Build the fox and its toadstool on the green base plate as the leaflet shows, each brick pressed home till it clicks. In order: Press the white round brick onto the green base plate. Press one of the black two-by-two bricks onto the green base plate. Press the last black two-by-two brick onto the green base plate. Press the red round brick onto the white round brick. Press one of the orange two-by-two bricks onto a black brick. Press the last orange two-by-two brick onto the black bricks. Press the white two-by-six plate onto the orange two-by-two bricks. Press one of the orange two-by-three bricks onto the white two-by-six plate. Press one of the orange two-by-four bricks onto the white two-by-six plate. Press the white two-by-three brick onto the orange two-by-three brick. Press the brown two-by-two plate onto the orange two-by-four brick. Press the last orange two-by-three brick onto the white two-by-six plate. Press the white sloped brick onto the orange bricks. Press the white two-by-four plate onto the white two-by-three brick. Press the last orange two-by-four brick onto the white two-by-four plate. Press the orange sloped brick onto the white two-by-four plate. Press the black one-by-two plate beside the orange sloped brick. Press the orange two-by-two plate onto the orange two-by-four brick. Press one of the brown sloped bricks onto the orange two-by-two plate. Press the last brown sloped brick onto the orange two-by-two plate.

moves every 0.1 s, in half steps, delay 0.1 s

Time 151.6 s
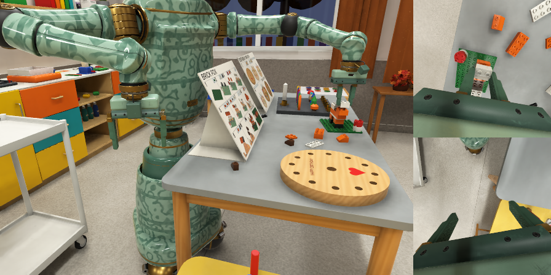C521 R457571413500600500599500514110e387498418 L631569510500600500401500515031e588496566

L500506500
L500504500
L498506502
L498508500
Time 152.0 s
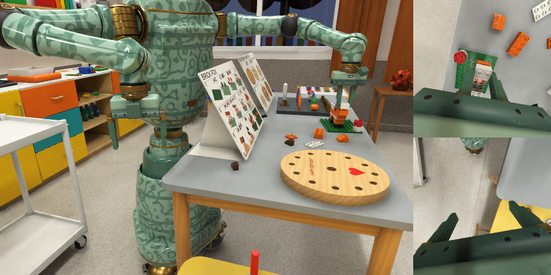C521 R457571413500600500599500514110e387498418 L631571510500600500401500515031e588497565

L500508500
L500510500
hold
L500510500502502500500
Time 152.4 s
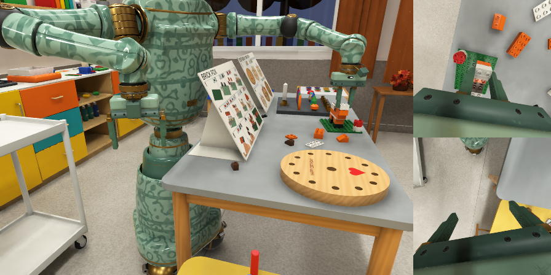C521 R457571413500600500599500514110e387498418 L631572510500600500401500515031e588497565

hold
hold
hold
L500510502
L500512500
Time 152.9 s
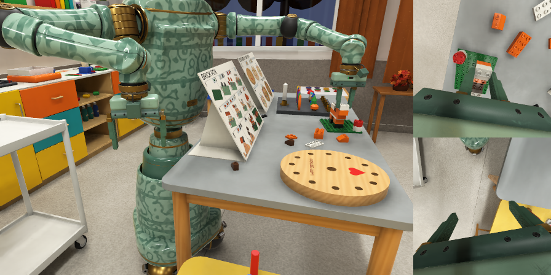C521 R457571413500600500599500514110e387498418 L631572510500600500401500515031e588497564

hold
hold
hold
L500510502
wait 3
L500512502
hold
L500512502500500500500
hold
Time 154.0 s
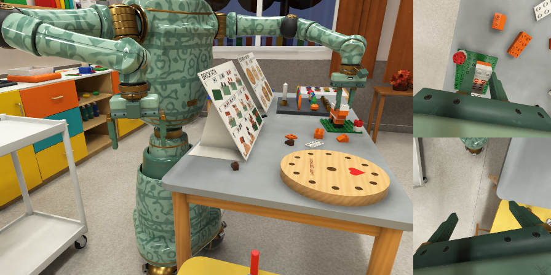C521 R457571413500600500599500514110e387498418 L631572510501600500401501515031e588498564

hold
L500510502
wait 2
L500506500
L500502500
hold
L498502500500500500510
hold
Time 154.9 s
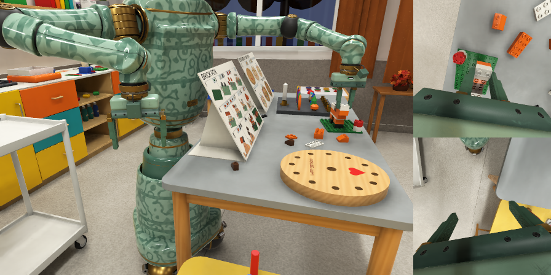C521 R457571413500600500599500514110e387498418 L631572510501600500401500515031e588497565

hold
hold
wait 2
L500482502
L496462499500502500500
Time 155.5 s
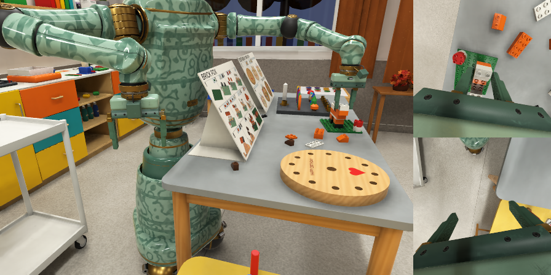C521 R457571413500600500599500514110e387498418 L631573510500600500401500515041e588498564

L484452485500510500500
L467456470500518500507
L451484455500526500500
L442514447500532502500
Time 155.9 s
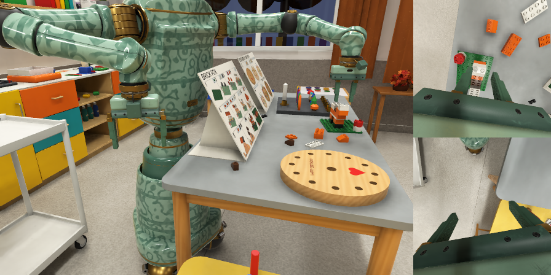C521 R457571413500600500599500514110e387498418 L627564507501600500403501522043e588492565

L441532443500536502500
L441534443500536500500
L439536444500534500500
L441534445500534500500
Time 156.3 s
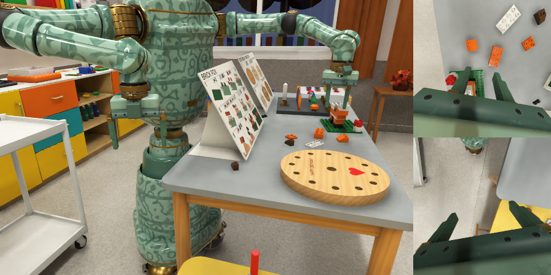C521 R457571413500600500599500514110e387498418 L615569495500600500411500546048e587494558

L441534445500534502500
L441536445498534502500
L441536445498534500500
L442536447500534500500
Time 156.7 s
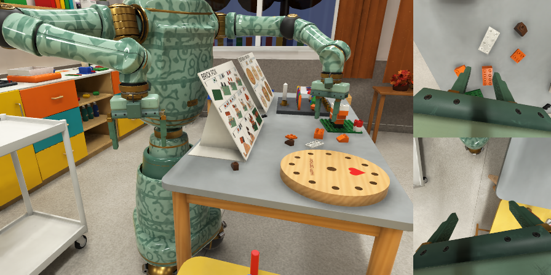C521 R457571413500600500599500514110e387498418 L602577482500600500426500567048e584499548

L453540457500528500500
L467542470500522500500
L484532485498512500500
L495516495498504500500
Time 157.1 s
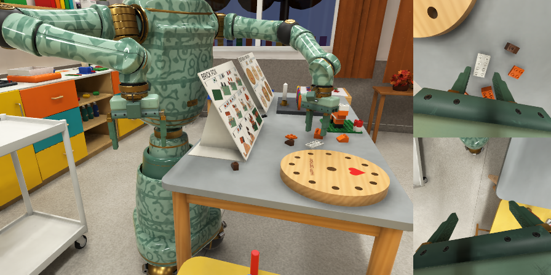C521 R457571413500600500599500514110e387498418 L592586473500600501442499581048e579504538

L498506500
hold
hold
hold
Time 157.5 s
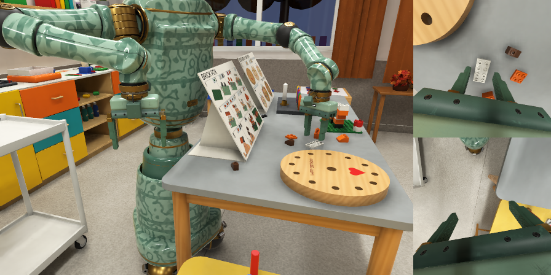C521 R457571413500600500599500514110e387498418 L592588472500600500443500582048e578506538

L502512502500498500500
L502526502500496500500
L502532502
L500528500
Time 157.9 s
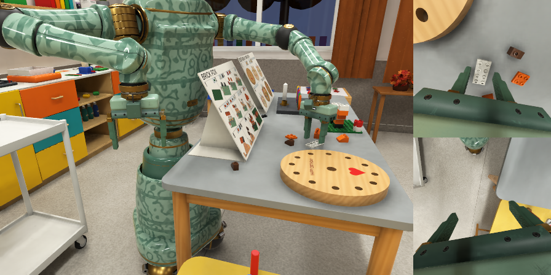C521 R457571413500600500599500514110e387498418 L592591472500600500442500582048e578508537

L500518500
L498510502
L500504502
hold
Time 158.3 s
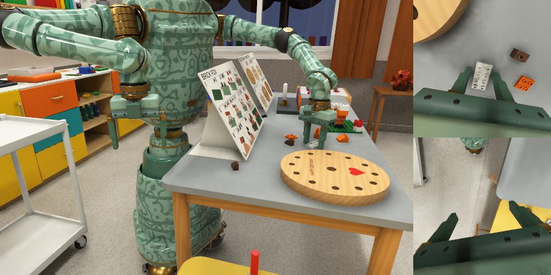C521 R457571413500600500599500514110e387498418 L592596472500600500442500581048e577511536

hold
hold
L500498500500500500460
L500498500500500500460
L500500500500500500470
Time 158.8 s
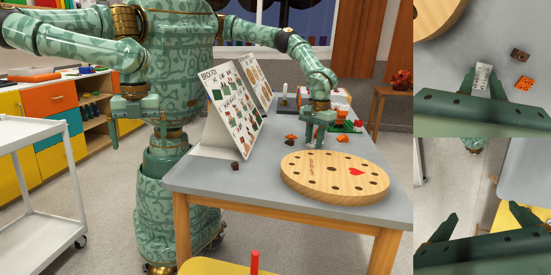C521 R457571413500600500599500514110e387498418 L592596472500600500442500581031e577511536

hold
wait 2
L500480500
L500458502
L500430502
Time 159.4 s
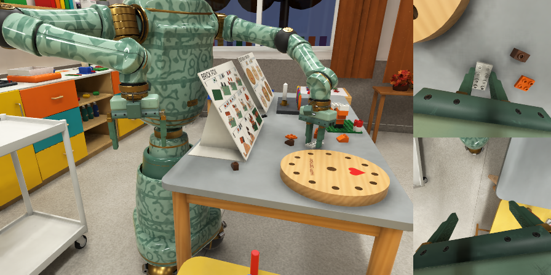C521 R457571413500600500599500514110e387498418 L592594472500600500442500581031e577510537

L501410504500498500500
L513406519500492500500
L526416537502484502500
L542440560502476502500
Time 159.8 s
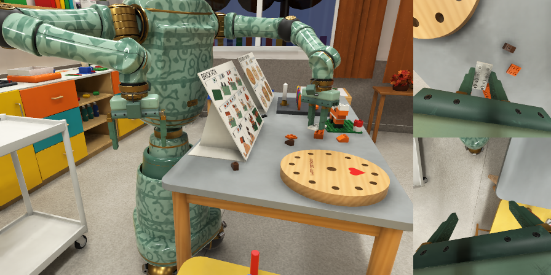C521 R457571413500600500599500514110e387498418 L593577474501600500440501580031e581499541

L553462577500470502500
L558476584500468500500
L560480584502468500500
L558480584502470500500
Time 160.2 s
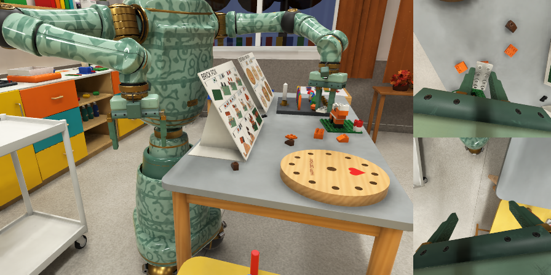C521 R457571413500600500599500514110e387498418 L604568489500600499425501566031e586492556

L558480584500470500500
L560480584500468500500
L560480584502468500500
L558480584502468500500
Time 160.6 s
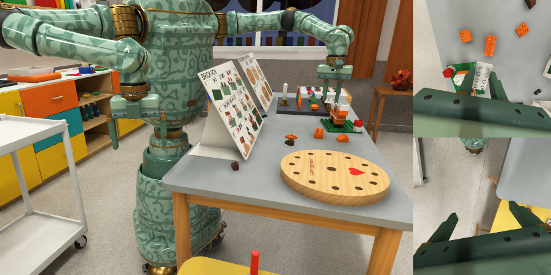C521 R457571413500600500599500514110e387498418 L615564504500600499413500550031e588490571

L559482582500470500500
L559494582500470498500
L553510577502470498500
L536536551502480500500
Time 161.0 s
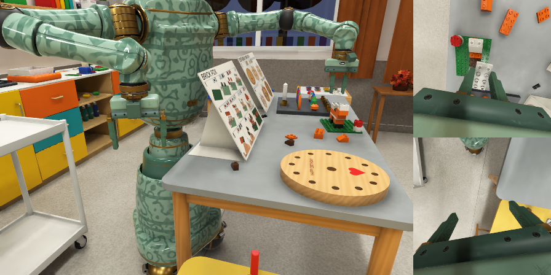C521 R457571413500600500599500514110e387498418 L629561524500600499403500525031e588490582

L518552526500490500500
L506544509
L502522502
L498506500
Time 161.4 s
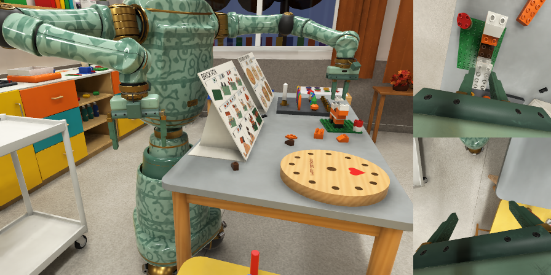C521 R457571413500600500599500514110e387498418 L634569532499600500401499515031e588494583

hold
hold
hold
L500502500
L500506500500502500500
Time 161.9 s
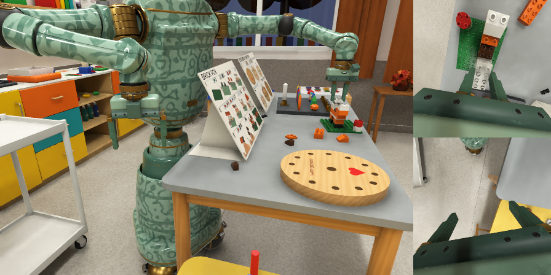C521 R457571413500600500599500514110e387498418 L634570532500600500401500516031e588495583

L498508500
hold
L498504500
L500508500
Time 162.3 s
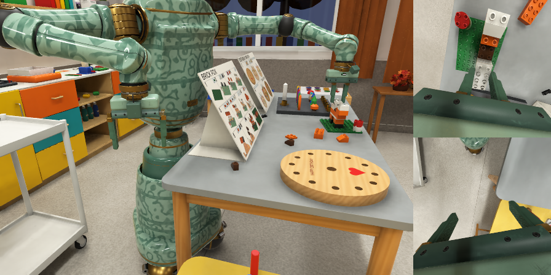C521 R457571413500600500599500514110e387498418 L634572532500600500401500516031e588496583

L500516500
L500524500
L500524500500500498500
L500518500500500500500
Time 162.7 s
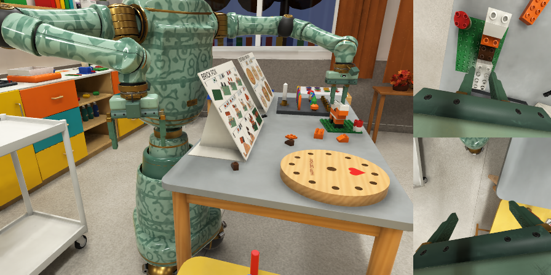C521 R457571413500600500599500514110e387498418 L634573532500600500401500516031e588497582

L500510500
L500502500
L500500500
hold
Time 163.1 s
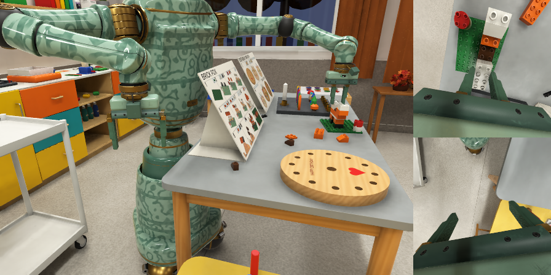C521 R457571413500600500599500514110e387498418 L634573532500600500401500516031e588497583

hold
L498500502500500500510
hold
hold
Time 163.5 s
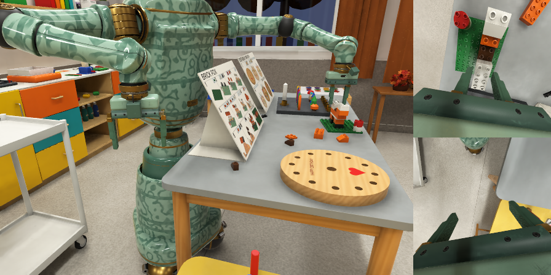C521 R457571413500600500599500514110e387498418 L634573532500600500401500516041e588496583

hold
hold
L500500500
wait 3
L500478500
L496456497500502500507
L483438481500504500500
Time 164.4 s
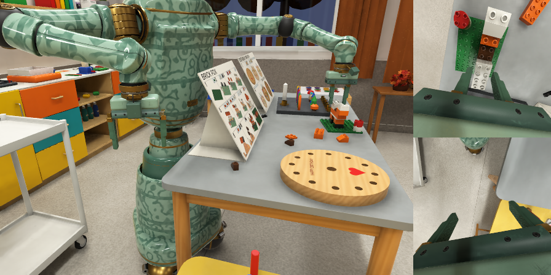C521 R457571413500600500599500514110e387498418 L634573532500600500401500516041e588496583

L466436461500508500500
L448460438500514500500
L435494421502516500500
L430510414502518502500
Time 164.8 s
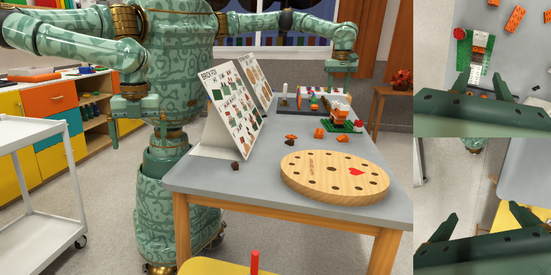C521 R457571413500600500599500514110e387498418 L628561524501600500403501522048e588490582

L428514414500518502500
L428522416498518500500
L434536423500516500500
L455564445500512502500
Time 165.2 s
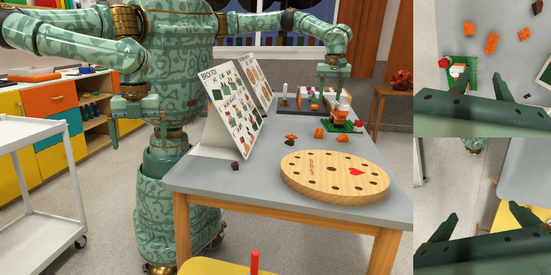C521 R457571413500600500599500514110e387498418 L613564505500600500406500535048e588491570

L475588469498508502500
L488592488
L496578497
L500550502
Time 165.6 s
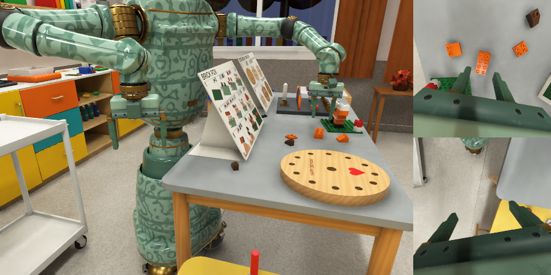C521 R457571413500600500599500514110e387498418 L606580497500600500409499541048e587500562

L502526502
hold
L500502502
hold
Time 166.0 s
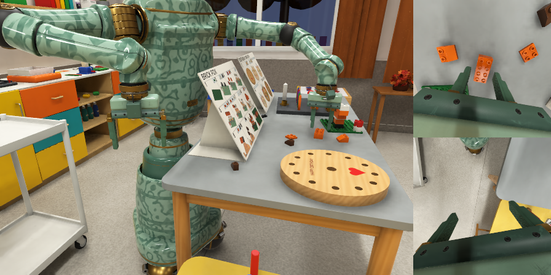C521 R457571413500600500599500514110e387498418 L606588497500600500409500541048e586505560

hold
L500510502
L498520502
L498524502
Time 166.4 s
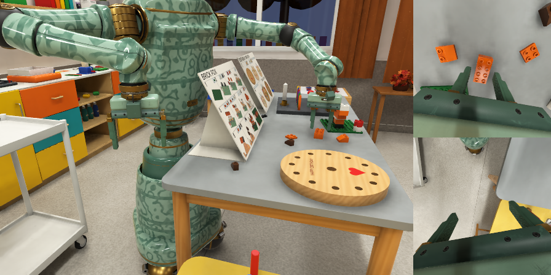C521 R457571413500600500599500514110e387498418 L606590497500600500409500541048e586505560

L500522502
L500516502
L500508500
L500504500
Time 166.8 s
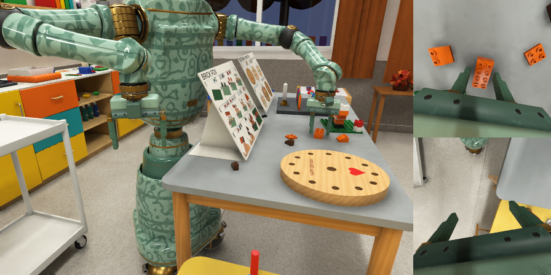C521 R457571413500600500599500514110e387498418 L606594497500600500409500541048e586508559

hold
hold
hold
L500498502500500500460
L500498502500500500460
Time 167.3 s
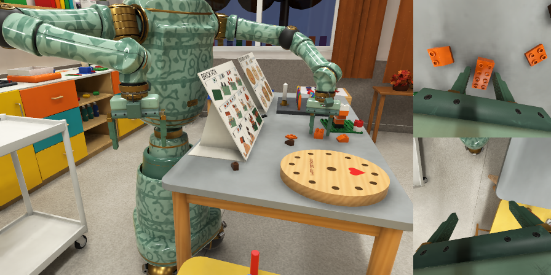C521 R457571413500600500599500514110e387498418 L606594497500600500409500541048e586508559

L500498500500500500460
L500500500500500500490
L500500500500500500490
L500498500500500500490
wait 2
L498500502
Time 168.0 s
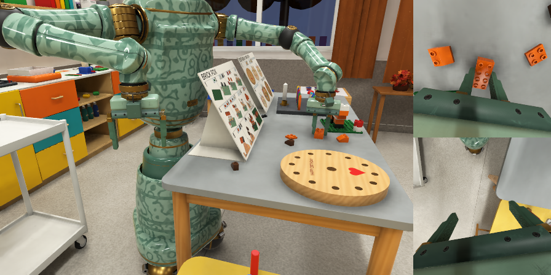C521 R457571413500600500599500514110e387498418 L606594497500600500409500541030e586508559

hold
hold
hold
L500480500e504480501
L500456500
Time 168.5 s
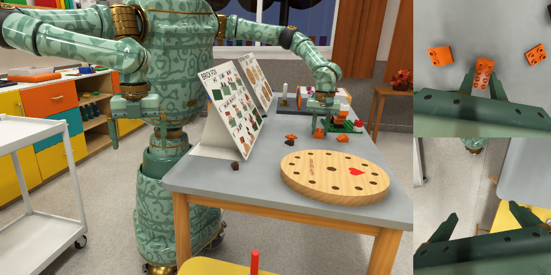C521 R457571413500600500599500514110e387498418 L606594497500600500409500541030e586508559

L500426500
L500404502
L503394505502496500500
L508398510502488500500
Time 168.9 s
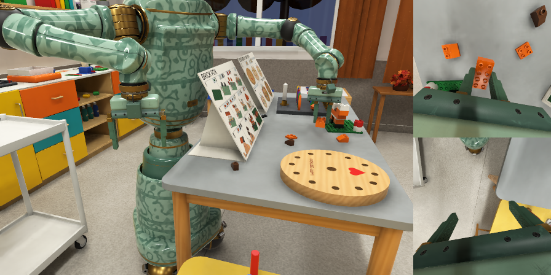C521 R457571413500600500599500514110e387498418 L606580497500600499409500541030e587499562

L515424519502468500500
L523452529500448500500
L530476536500438500500
L534488539500436500500
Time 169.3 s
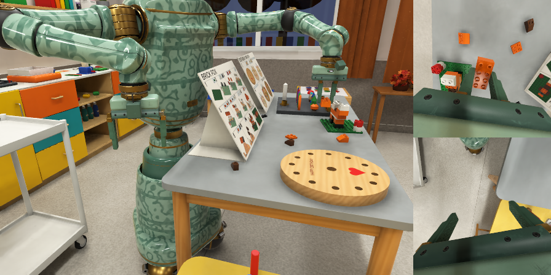C521 R457571413500600500599500514110e387498418 L609563501500600500402500519030e588490568

L534496539500438500500
L534498539500438500500
L533498540500438498500
L535498541502438498500
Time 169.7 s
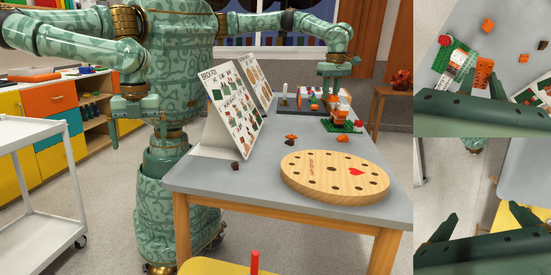C521 R457571413500600500599500514110e387498418 L615562508500600500402500478030e588491574

L535498541502438500500
L533498540500438500500
L534498539500438498500
L534498539500438498500
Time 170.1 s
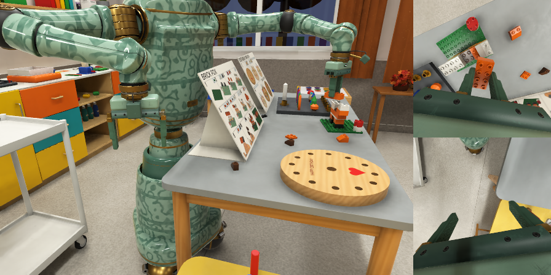C521 R457571413500600500599500514110e387498418 L623562517500600500423500436030e588492579

L534500539500438498500
L533506540500440500500
L529516534500448500500
L520522524500460498500
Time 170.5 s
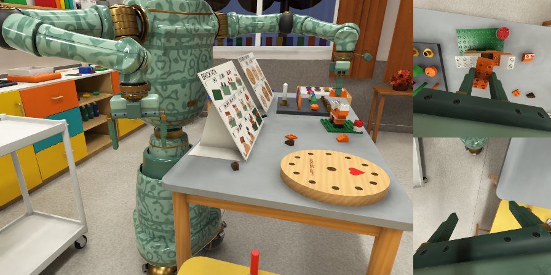C521 R457571413500600500599500514110e387498418 L631562526500600500465500406030e588493582

L510520512500478498500
L503514505
L500508502500500500500
hold
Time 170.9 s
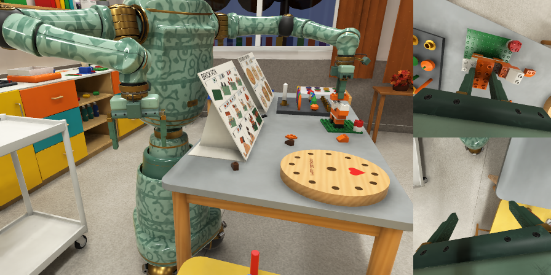C521 R457571413500600500599500514110e387498418 L634566529500600500484500401030e588496583

hold
hold
L498502500
L498506500
L498506500
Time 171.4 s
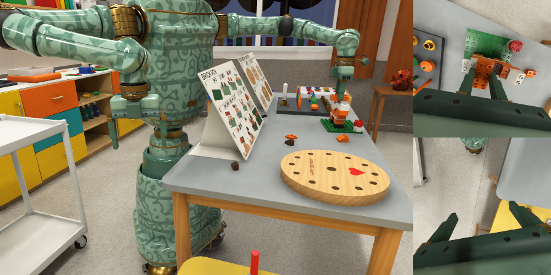C521 R457571413500600500599500514110e387498418 L634567529500600500483500401030e588496583

L500504500
L500504500
L500508500
L498514500
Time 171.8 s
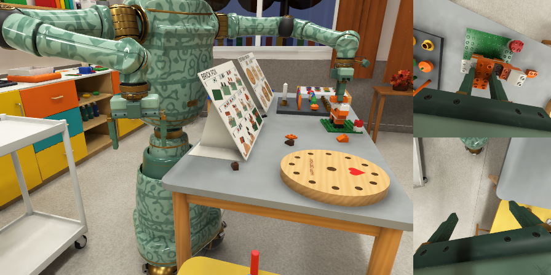C521 R457571413500600500599500514110e387498418 L634569529500600500483500401030e588497582

L498518502
L498518502
hold
L498506502
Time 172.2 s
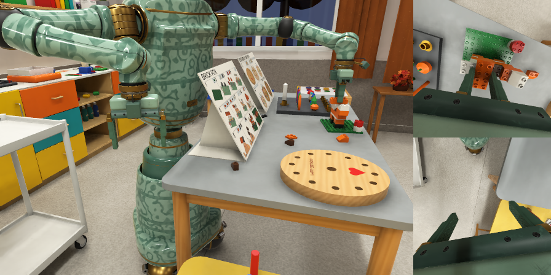C521 R457571413500600500599500514110e387498418 L634570529501600500483500401030e588498582

L498500502
hold
hold
L498500500500500502510
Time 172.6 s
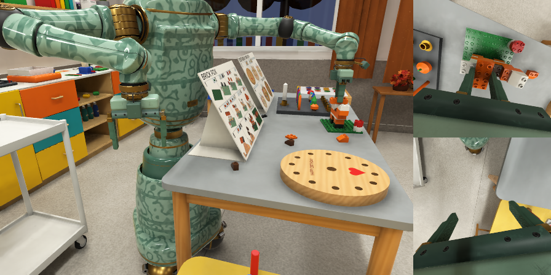C521 R457571413500600500599500514110e387499418 L634570529501600500483500401030e588498583

L500500500
hold
hold
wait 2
L500482502
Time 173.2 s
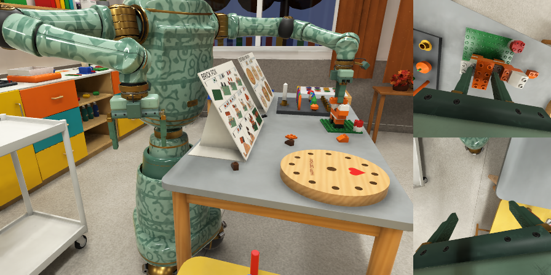C521 R457571413500600500599500514110e387498418 L634570529500600500484500401040e588498582

L498462498500498498500
L494448479501498496500
L486446453499498494507
L480470427499496492500
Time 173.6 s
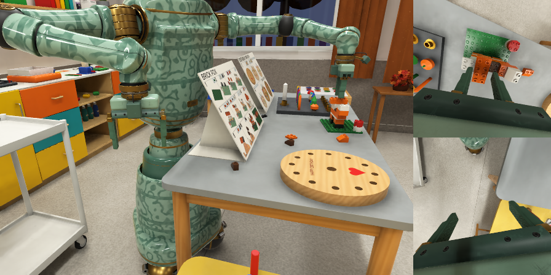C521 R457571413500600500599500514110e387498418 L633563528501600500484500401040e588495582

L477496415500496490500
L474510408498496487500
L474512408498496487500
L474512408498494487500
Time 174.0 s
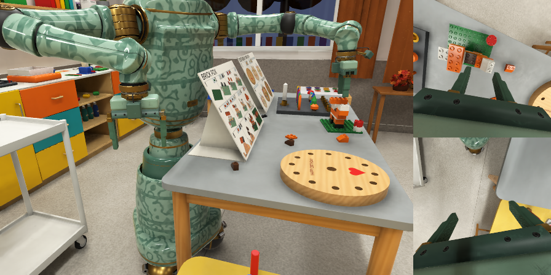C521 R457571413500600500599500514110e387498418 L629561510509600499487500401047e588494572

L474516408498494487500
L477530415498496487500
L478546427498496489500
L486568453497498491500
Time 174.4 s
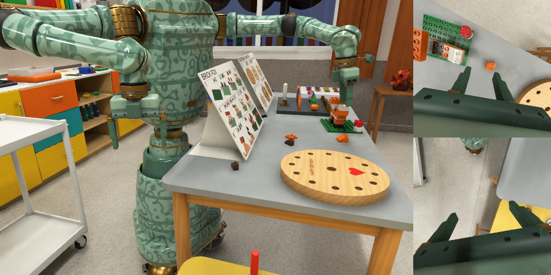C521 R457571413500600500599500514110e387498418 L624565491517598499491501400047e586497556

L494584479
L499582496
L500568500
L500544502
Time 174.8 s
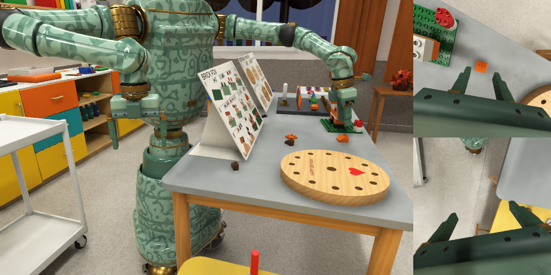C521 R457571413500600500599500514110e387499418 L622581484521598499492501400047e583507548

L500522502
hold
L500502502
hold
